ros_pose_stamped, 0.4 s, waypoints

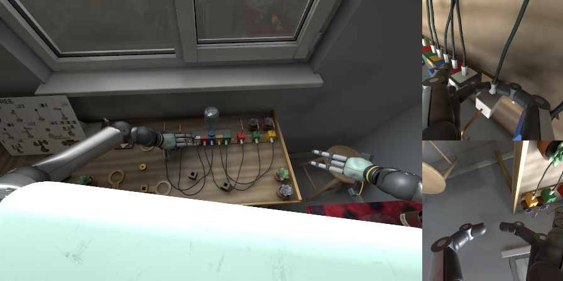R 429 -463 937, 62 12 -77, -3 99 13, 21, tips 0 -20 129, 23 102 129, 0 19 130, -23 103 129. L 479 199 804, 28 -52 -81, -21 79 -58, 6, tips 0 14 128, 23 -77 146, 0 -9 131, -23 -77 145. Base. Camera 117 7 1557, 48 6 -87, 12 -99 0
right_pose: {position: {x: 0.4291, y: -0.4626, z: 0.9366}, orientation: {x: 0.007, y: 0.941, z: 0.066, w: 0.331}}
right_gripper: {position: 0.0213}
right_thumb: {thumb_x: 0.0000, thumb_y: -0.0202, thumb_z: 0.1286}
right_index: {index_x: 0.0230, index_y: 0.1023, index_z: 0.1291}
right_middle: {middle_x: 0.0000, middle_y: 0.0188, middle_z: 0.1303}
right_ring: {ring_x: -0.0230, ring_y: 0.1027, ring_z: 0.1289}
left_pose: {position: {x: 0.4786, y: 0.1989, z: 0.8039}, orientation: {x: -0.146, y: 0.940, z: -0.292, w: 0.102}}
left_gripper: {position: 0.0057}
left_thumb: {thumb_x: 0.0000, thumb_y: 0.0140, thumb_z: 0.1284}
left_index: {index_x: 0.0230, index_y: -0.0775, index_z: 0.1456}
left_middle: {middle_x: 0.0000, middle_y: -0.0094, middle_z: 0.1314}
left_ring: {ring_x: -0.0230, ring_y: -0.0775, ring_z: 0.1447}
base: {forward: 0.0000, left: 0.0000, turn_left: 0.000}

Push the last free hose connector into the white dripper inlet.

right_pose: {position: {x: 0.4293, y: -0.4625, z: 0.9366}, orientation: {x: 0.007, y: 0.941, z: 0.066, w: 0.331}}
right_thumb: {thumb_x: 0.0000, thumb_y: -0.0200, thumb_z: 0.1285}
right_index: {index_x: 0.0230, index_y: 0.1023, index_z: 0.1290}
right_middle: {middle_x: 0.0000, middle_y: 0.0187, middle_z: 0.1303}
right_ring: {ring_x: -0.0230, ring_y: 0.1027, ring_z: 0.1292}
left_pose: {position: {x: 0.4833, y: 0.2003, z: 0.8051}, orientation: {x: -0.146, y: 0.940, z: -0.292, w: 0.103}}
left_gripper: {position: 0.0000}
left_thumb: {thumb_x: 0.0000, thumb_y: -0.0041, thumb_z: 0.1154}
left_index: {index_x: 0.0230, index_y: -0.0770, index_z: 0.1458}
left_middle: {middle_x: 0.0000, middle_y: 0.0206, middle_z: 0.1044}
left_ring: {ring_x: -0.0230, ring_y: -0.0782, ring_z: 0.1446}
base: {forward: 0.0001, left: 0.0000, turn_left: 0.000}
